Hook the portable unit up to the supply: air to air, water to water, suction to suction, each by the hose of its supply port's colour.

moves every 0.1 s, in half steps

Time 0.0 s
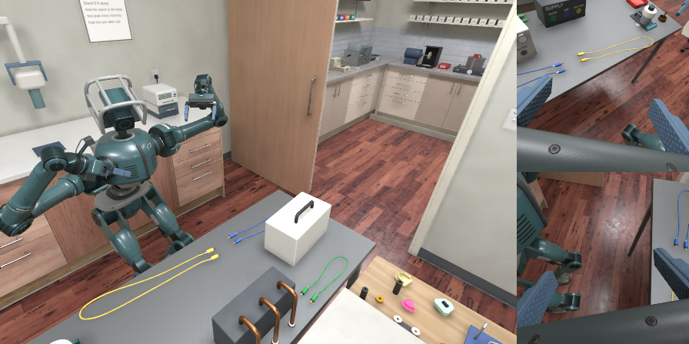C532 R371638469547562563587477457110e296661430 L432617549500557418400501501110e442647636

hold
R500496500 L500496500
R500488500e500488500 L500488500e500488500
R500476500e497474500 L500476500e499476502
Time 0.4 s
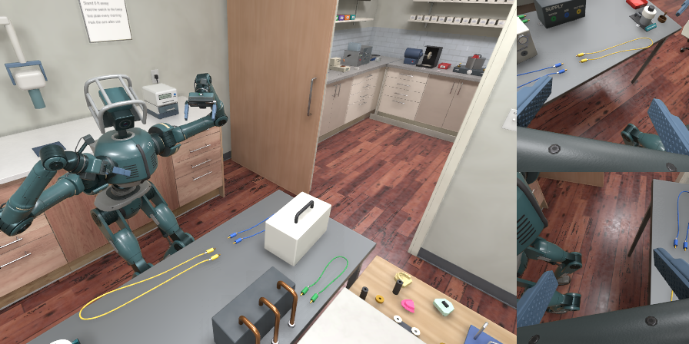C532 R371637469547562563587477457110e297660430 L432615549500558418400501501110e443646636

R500466500e500466500 L500464500e500466500
R500456500e507462498 L500456500e501458496
R500452500e507458498 L500452500e501454496
R500452500e503456500 L500454500e500456497
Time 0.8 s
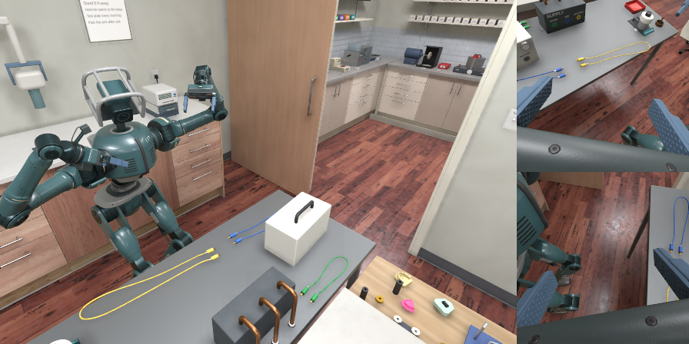C532 R371627469547562563587477457110e298652429 L432605549500557418400501501110e443637635

R500460500e500460500 L500460500e501462498
R500462500e500462500 L500462500e500462500
R500464500e500462500 L500462500e500462500
R500464500e500462500 L500464500e499464502
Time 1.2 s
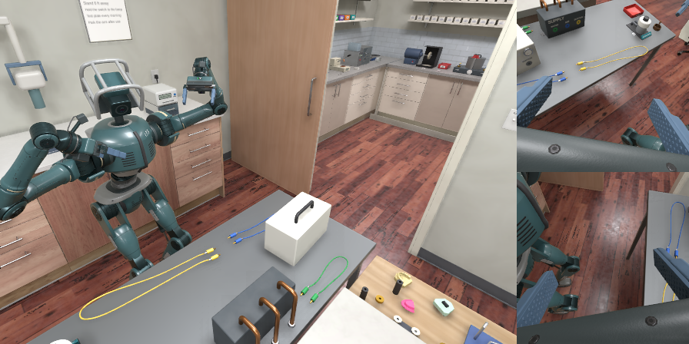C532 R371619469547562563587477457110e298643429 L432597549500557418400501501110e443629635

R500468500e497466500 L500468500e500466503
R500460500e500460500 L500462500e500462500
R500462500e500462500 L500462500e500462500
R500462500e501464498 L500462500e500462500
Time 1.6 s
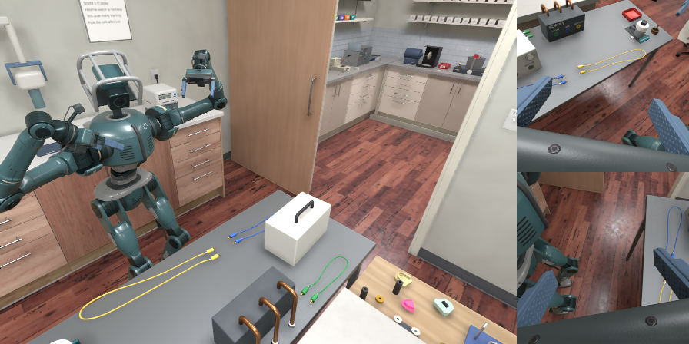C532 R371611469547562563587477457110e298635429 L432589549500558418400501501110e443621635

R500462500e500460500 L500462500e500460500
R500460500e499458502 L500460500e500460500
R500462500e500462500 L500462500e500462500
R500464500e500464500 L500464500e500464500
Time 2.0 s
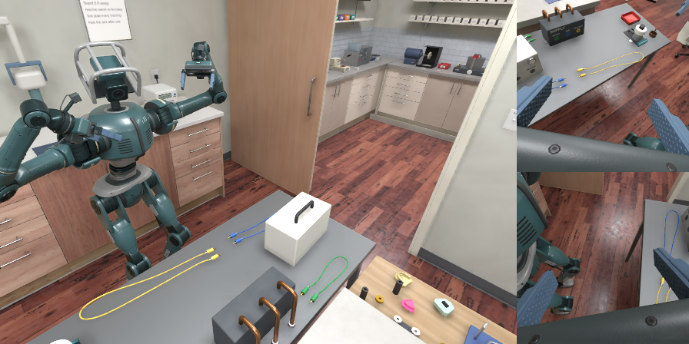C532 R371602469547562563587477457110e298627429 L432581549500557418400501501110e443613635

R500466500e497464500 L500466500e502464501
R500462500e497460500 L500462500e500460503
R500462500e493456502 L500462500e498460506
R500472500e490464502 L500472500e499468507
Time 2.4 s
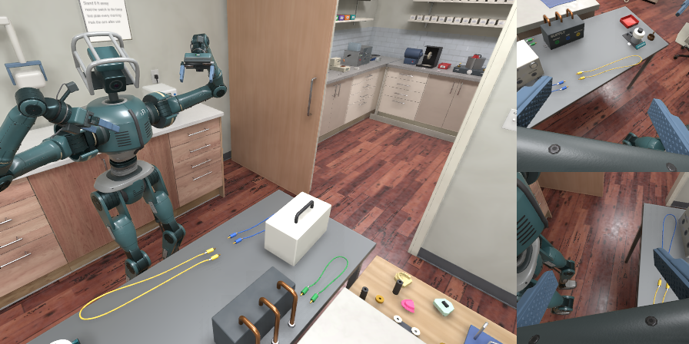C532 R371595469547562563587477457110e297618430 L432573549500558418400501501110e443604635

R500484500e494480501 L500484500e499482504
hold
hold
hold
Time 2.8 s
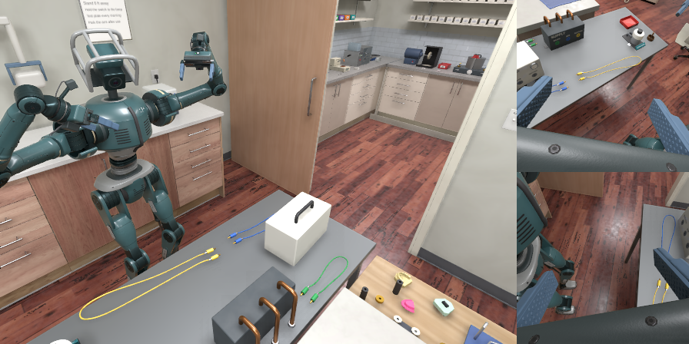C532 R371594469547562563587477457110e296616430 L432572549500557418400501501110e442602636

hold
hold
B502502496
B505505488
B509510477
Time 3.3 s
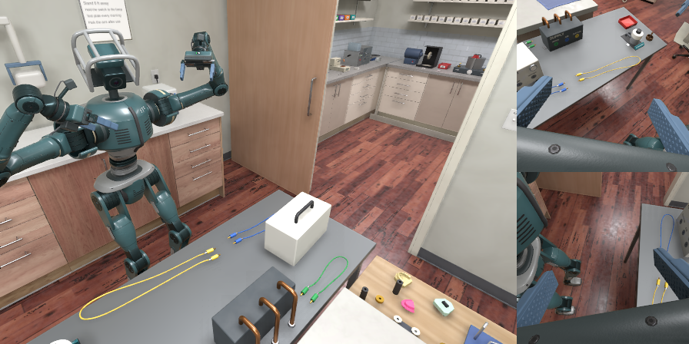C532 R370593469549562562586477455110e296616431 L434572547499557418400502503110e445602635

B513514467
B518518458
B522521450
B525523443
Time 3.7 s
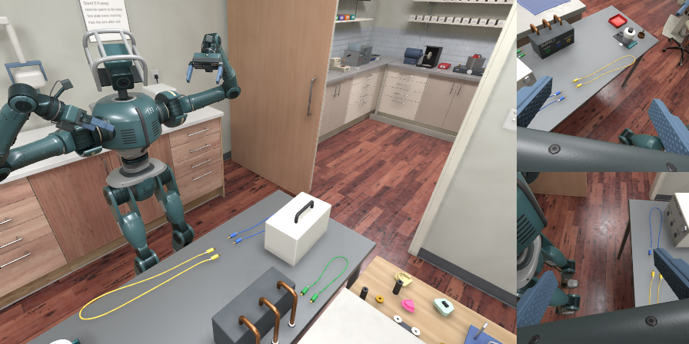C532 R369593467556562555580477444110e290616438 L442572536488557419401501516110e462602623

B527526436
B529528431
B532530426
B534532422
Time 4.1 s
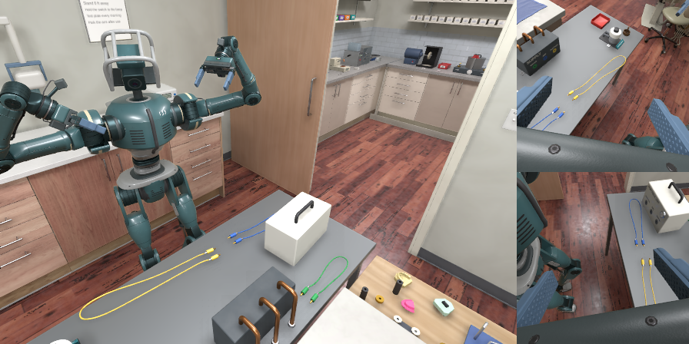C532 R366593465567562542566477428110e283616452 L452572517471557423407501536110e489602599

B535533419
B536533417
B536532418
B535532419
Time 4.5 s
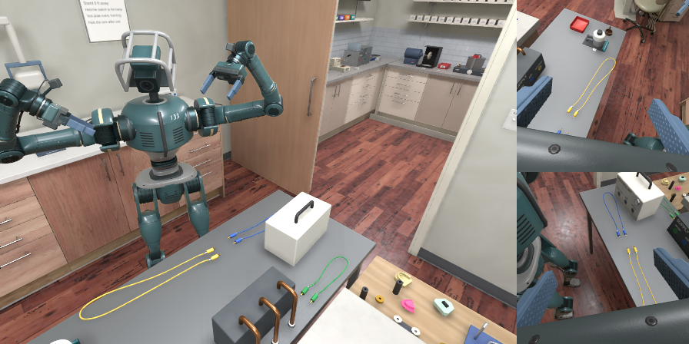C532 R363593462575562524547477414110e279616470 L459572492453557433418501558110e515602563

B534531421
B532530425
B530529430
B528527435
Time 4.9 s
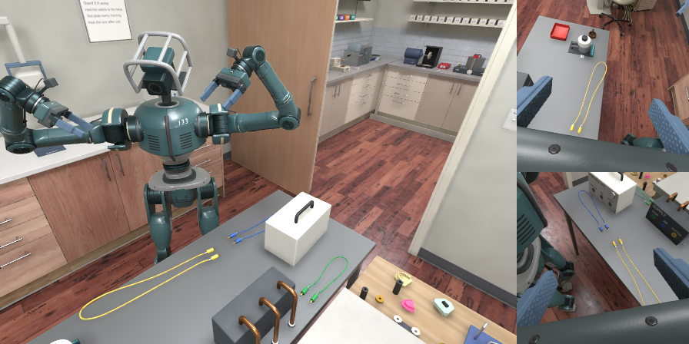C532 R359593461578562507527477406110e279616488 L460572469440558445433501574110e530602525

B525524442
B521521449
B518517457
B514514467
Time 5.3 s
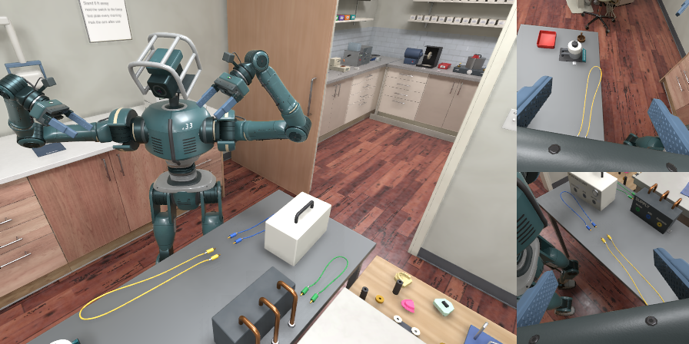C532 R357593461578562496513477403110e282616500 L457572454432557454445501583110e535602497

B510510477
B505506486
hold
hold
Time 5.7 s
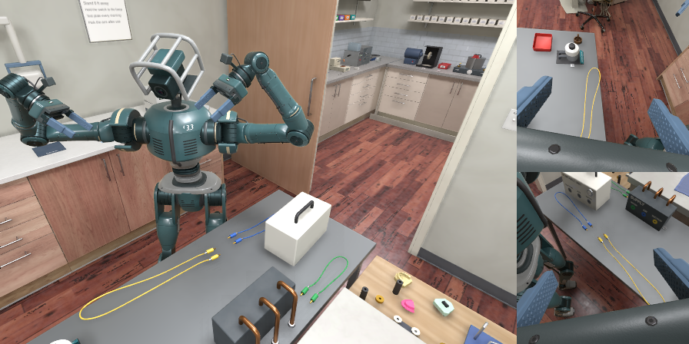C532 R356593461578562493510477403110e283616503 L456572451431557456447501585110e535602489

hold
hold
hold
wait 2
E504501
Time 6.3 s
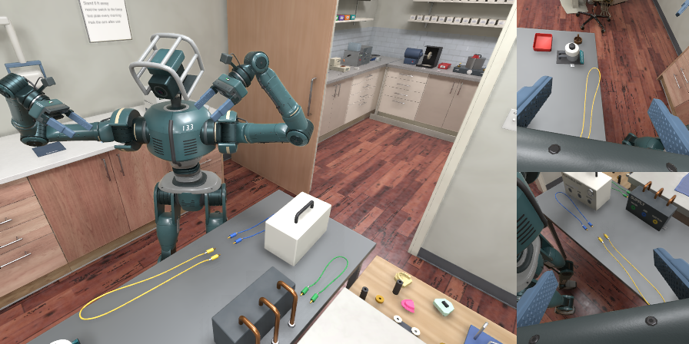C532 R356593461578562493510477403110e283616503 L456572451431557456447501585110e535602489

E522507
E552518
E587529
E616539
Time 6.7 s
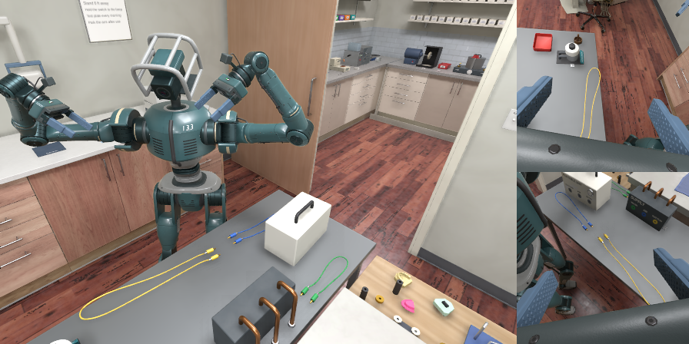C532 R356593461578562493510477403110e283616503 L456572451431557456447501585110e535602489

E633544
E634545
E619540
E590531
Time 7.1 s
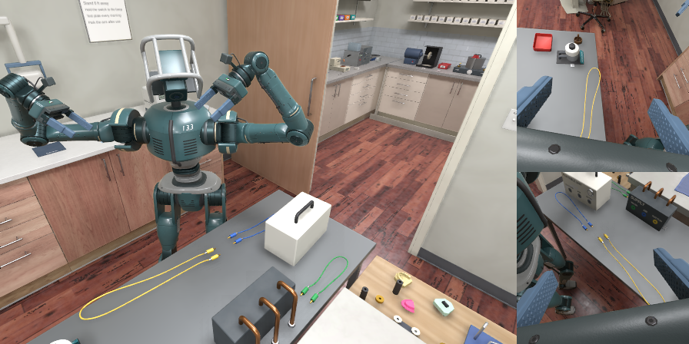C532 R356593461578562493510477403110e283616503 L456572451431557456447501585110e535602489

E554518
hold
hold
hold
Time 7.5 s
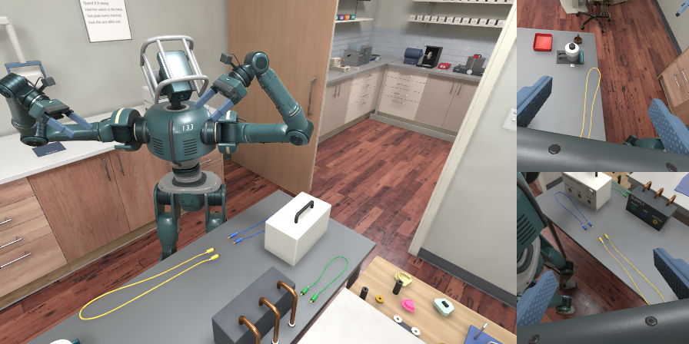C532 R356593461578562493510477403110e283616503 L456572451431557456447501585110e535602489

hold
hold
hold
L504512498503500499460
L508526496507500497460
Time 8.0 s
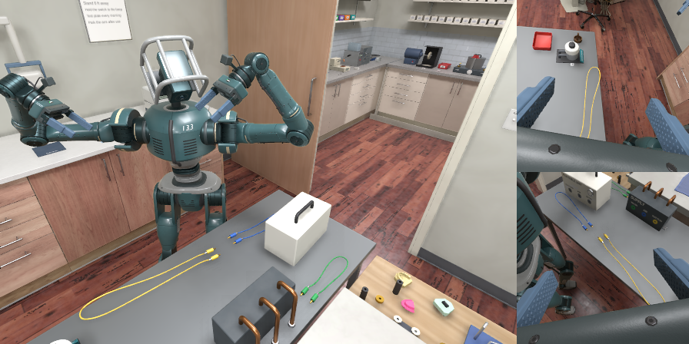C532 R356593461578562493510477403110e283616503 L457574451431558457447500585100e536602489

L513550492513500495460
L516570487520500492460
L516582484521500490460
L513588485521500490460
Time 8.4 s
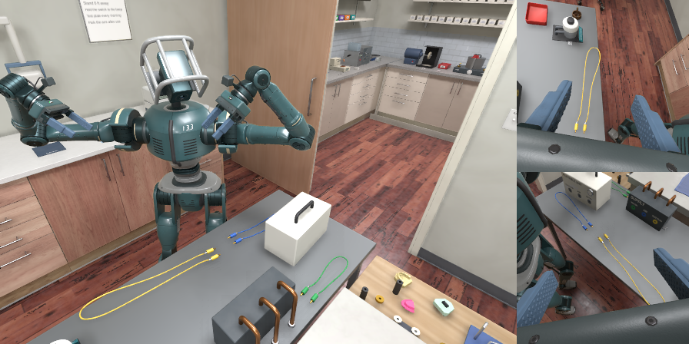C532 R356593461578562493510477403110e283616503 L460588448435567465447492584064e538608491

L507596486521500490465
L503604485523500491500
L497608486521500490500
L492608487518500491500
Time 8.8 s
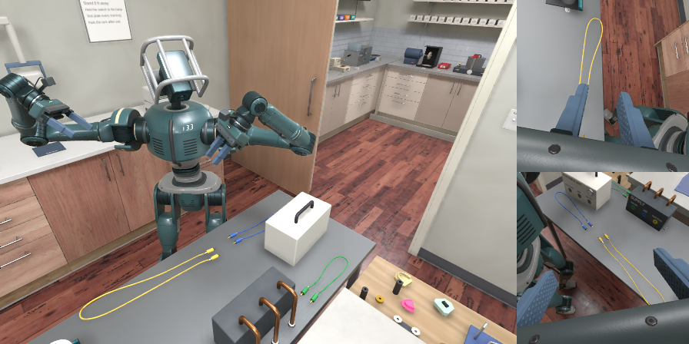C532 R356593461578562493510477403110e283616503 L460611445440576477446483583034e540615493

L488606492514502493500e504524508
L486604493513502495500e504522508
L483604496512500493500
L482606498509500494500
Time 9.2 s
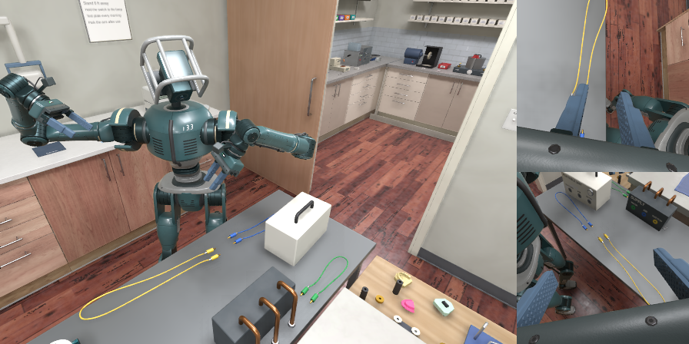C532 R356593461578562493510477403110e283616503 L457633444443581485446477581034e541620494

L482608502508500496500
L484606506505500496500
L488604511
L490602515499498497500
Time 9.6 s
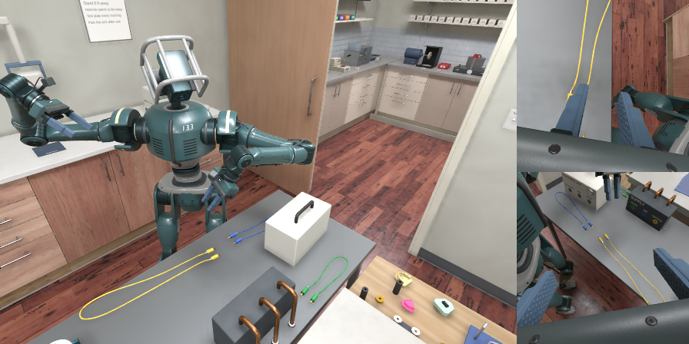C532 R356593461578562493510477403110e283616503 L453656445445583488446476580034e542627496

L496598519497498498500
L503596524494498498500
L510592528494496498500
L516586533491496499500
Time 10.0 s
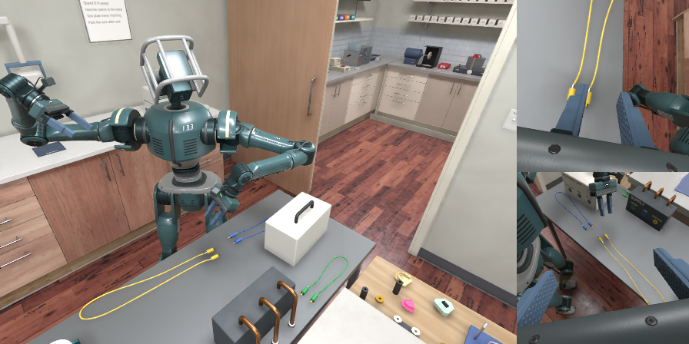C532 R356593461578562493510477403110e283616503 L454676450446583483443480580034e544631503

L526582537488496499500
L536580544487496498500
L545576548486498500500
L553570550486498500500
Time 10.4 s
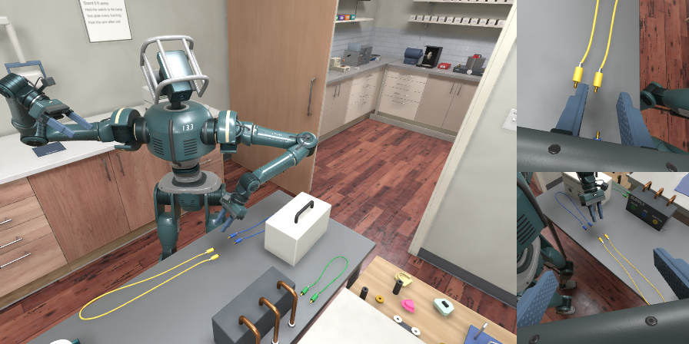C532 R356593461578562493510477403110e283616503 L462693460447580474442488580034e547628517

L559560552486496500500
L560552551486496500500
L559546548486498500500
L557538541486498500500
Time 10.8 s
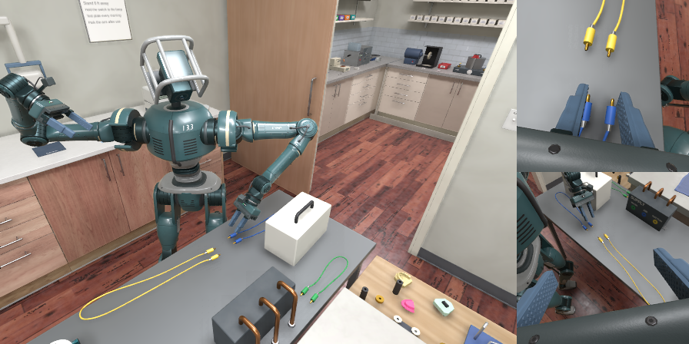C532 R356593461578562493510477403110e283616503 L475704470448577464440496580034e548618530

L543526529490498500500e496476527
L528516519493500500500e496490517
L512508508
L503502502
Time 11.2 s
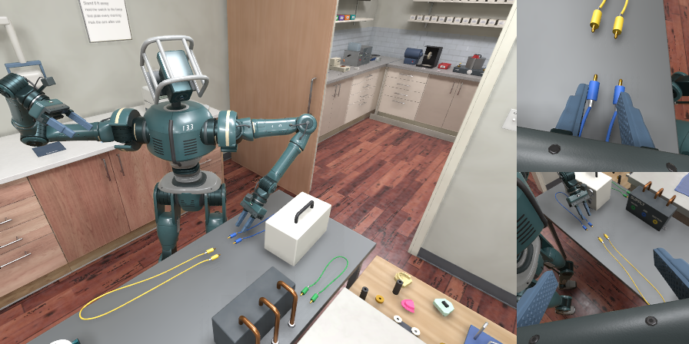C532 R356593461578562493510477403110e283616503 L480707474448575460440500580034e548614534

hold
hold
L498508496
L497520491500498500500
L494534484500496500500
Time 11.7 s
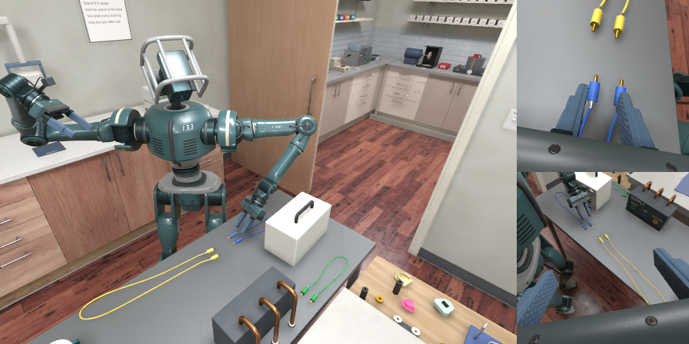C532 R356593461578562493510477403110e283616503 L479709473448575460439500579034e548616533

L494544481
L494544484500498500500
L495538489
L497526493500498500500
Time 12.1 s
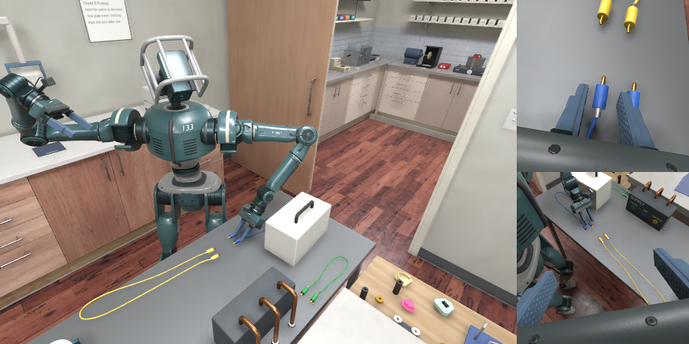C532 R356593461578562493510477403110e283616503 L478718470448575459438500578034e548624526

L499516497
hold
hold
L500500500
L500500500500500500466
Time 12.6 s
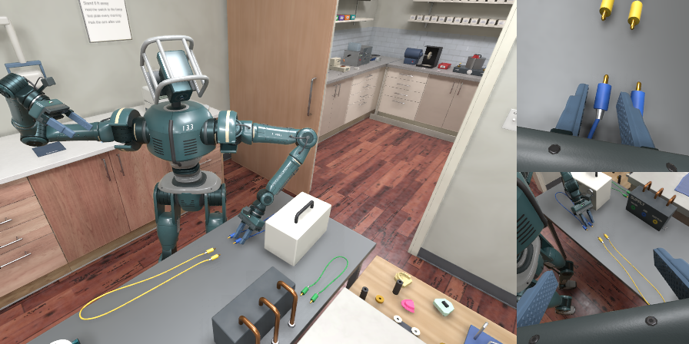C532 R356593461578562493510477403110e283616503 L478720469449575459437500578034e548625525

hold
hold
hold
hold
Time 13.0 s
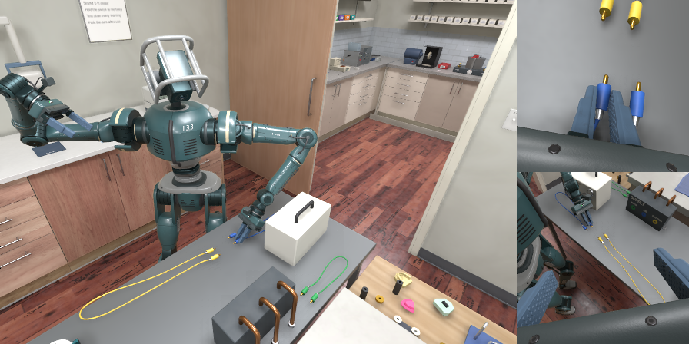C532 R356593461578562493510477403110e283616503 L478720469449575459438500578015e548625525

hold
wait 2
L500494500501500498500
L501484498501498498500
L497470486502494497500
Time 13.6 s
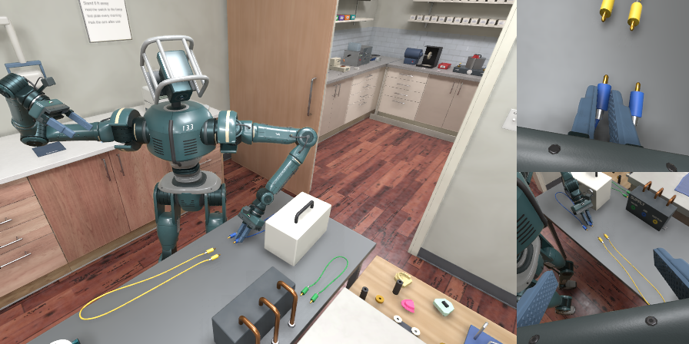C532 R356593461578562493510477403110e283616503 L478718469449576459437500578014e548625525

L494460474505488493500
L491456453508478491500
L491456431511468488500
L491458409515458486500
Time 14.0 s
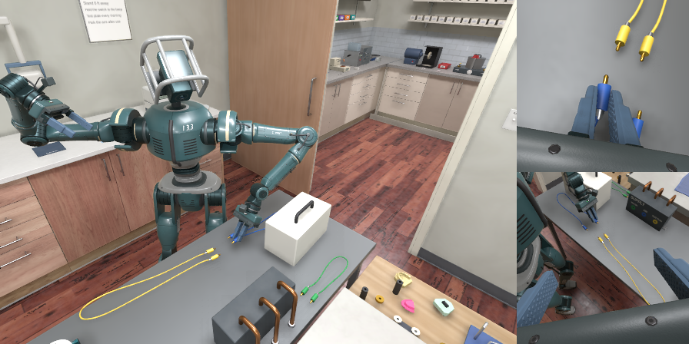C532 R356593461578562493510477403110e283616503 L477710460461581457426500567014e548625523

L493462396516450484500
L497472391516448487500e473532390
L502480395514448490500
L507488398510448492500
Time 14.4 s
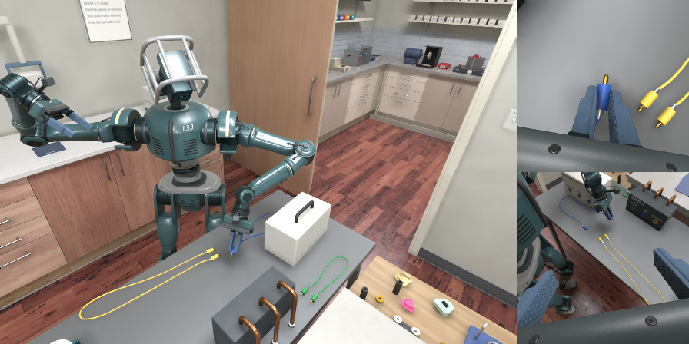C532 R356593461578562493510477403110e283616503 L476703437485589457407501536014e543632502

L509496402509448494500
L511504406505450496500
L513508410501450498500e455512431
L515512418496450499500e456514441
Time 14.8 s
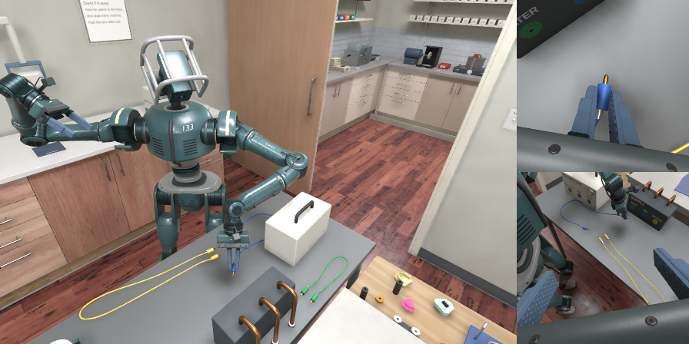C532 R356593461578562493510477403110e283616503 L478704417503591459400503499014e534636485

L516514424494450498500
L515518432489450498500
L512518440483448496500
L508518452478450493500
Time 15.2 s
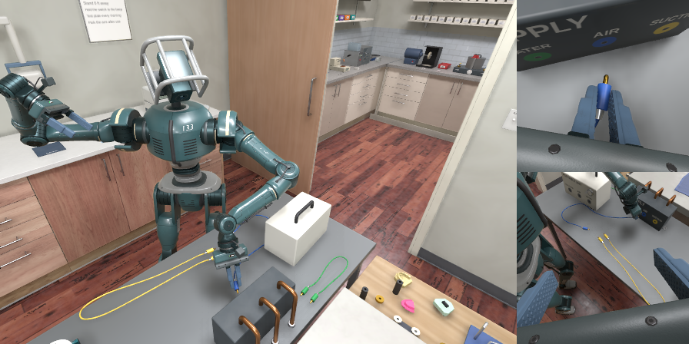C532 R356593461578562493510477403110e283616503 L481707402520588457408502462014e524641475

L504514466478454490500
L500510478479458488500
L497506486482462488500
L496504495485472490500
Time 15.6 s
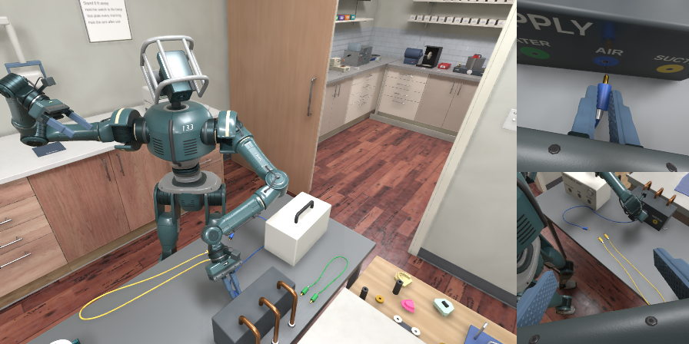C532 R356593461578562493510477403110e283616503 L481709396541579454424501434014e514646468

L497502501490484493500
L499500502495492497500
L500500500498498499500
hold
